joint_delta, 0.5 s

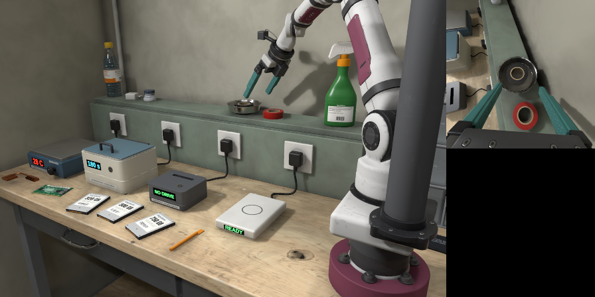R joints 45 31 81 14 43 127, 452 -371 262, 56 -21 -80, -34 -94 0, 80. Camera -91 629 470, 53 -78 -33, -83 -56 -3

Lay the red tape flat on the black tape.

R523442596420498599500
